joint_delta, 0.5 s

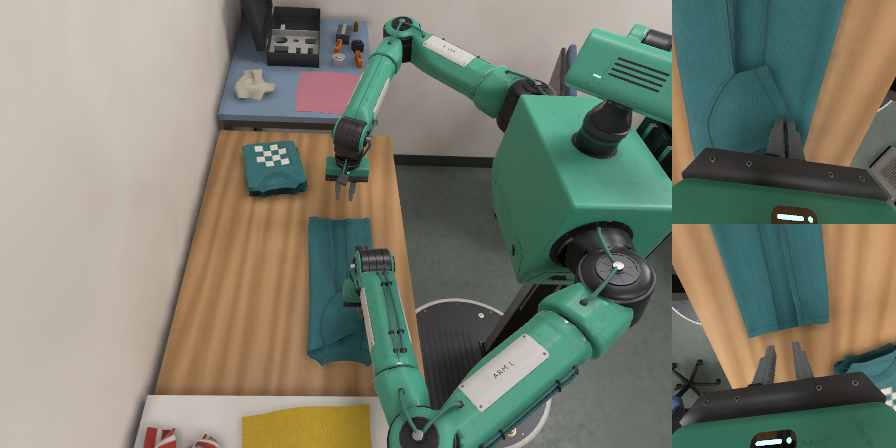R joints 92 51 -104 120 -95 78 -20, 488 -216 111, 0 1 -100, 100 0 0, 24. L joints 71 36 -95 119 69 -84 -6, 442 102 22, 0 0 -100, -100 1 0, 4. Torso joints 628. Base. Camera 566 645 999, -5 -65 -76, -100 1 5

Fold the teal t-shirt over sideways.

R499500499499499499500500 L501505487522494503520503 T501 B500500500
